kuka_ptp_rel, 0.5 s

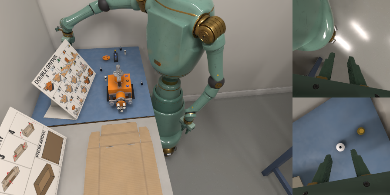R joints 67 66 -81 55 102 -71 -122, 475 -635 883, 14 -15 -98, -73 -68 0, 42. L joints -13 19 -35 52 18 -31 36, 74 282 483, 0 0 -100, 2 100 0, 30. Torso joints 375. Base. Camera 833 674 1638, -47 -52 -71, -77 64 3

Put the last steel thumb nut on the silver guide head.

R: PTP_REL {A1 -0.69, A2 -1.78, A3 0.58, A4 -4.11, A5 1.19, A6 0.83, A7 -3.73}
